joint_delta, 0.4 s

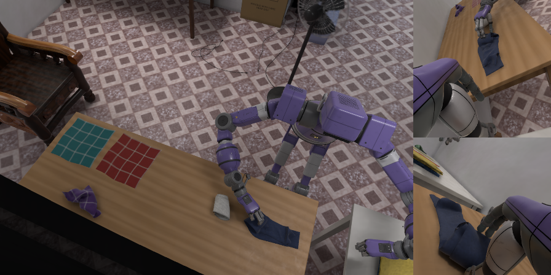R joints 64 58 -55 100 120 -23 -64, 527 -131 835, 29 45 -85, 46 71 53, 58, tips 15 10 125, 24 83 126, 6 83 125, -10 40 66. L joints 78 58 -25 88 99 -95 -54, 501 317 972, 1 0 -100, -26 97 0, 24, tips 15 -19 124, 15 -74 125, 7 -43 74, -10 -40 66. Torso joints 387. Base. Camera 964 -211 2184, -47 -21 -86, -43 90 1

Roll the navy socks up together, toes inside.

R499496502497497499501490t500505500i500495500m500495500r500500500 L500500500500500500500499t500500500i500500500m500500500r500500500 B500500500
